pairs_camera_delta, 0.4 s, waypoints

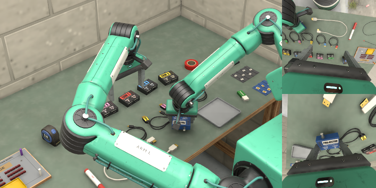R 152 95 1747, 6 45 89, -100 -5 9, 69. L -48 -14 1515, 2 78 62, -79 39 -47, 110. Camera 1209, -2 -78 -62

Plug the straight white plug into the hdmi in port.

R: position x=+1 y=+1 z=-2 rotation rx=-0.2 ry=-7.9 rz=-6.4 grip=-10 | L: position x=+0 y=+0 z=+0 rotation rx=+0.0 ry=-0.1 rz=+0.1
